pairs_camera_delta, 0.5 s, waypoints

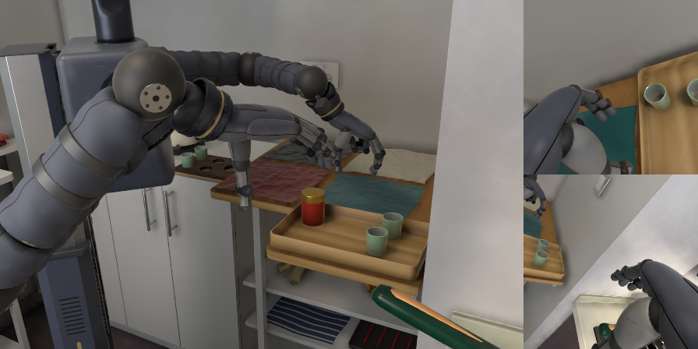R 26 6 647, 33 80 50, 81 -51 28, 96, tips 15 -12 123, 21 106 124, 4 106 125, -13 107 122, -28 104 102. L 217 -15 1135, 3 93 38, -100 1 5, 63, tips 15 -8 125, 24 -86 125, 6 -86 125, -10 -40 66, -21 -40 59. Base. Camera 1421, -3 -93 -37

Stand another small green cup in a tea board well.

R: position x=+0 y=+0 z=+0 rotation rx=+0.0 ry=+0.0 rz=+0.0 | L: position x=+21 y=+58 z=-104 rotation rx=+0.0 ry=+4.1 rz=+1.2 thumb thumb_x=+0 thumb_y=+0 thumb_z=+0 middle middle_x=+0 middle_y=+0 middle_z=+0 ring ring_x=+0 ring_y=+0 ring_z=+0 little little_x=+0 little_y=+0 little_z=+0 | base forward=+0 left=+0 turn_left=+0.0
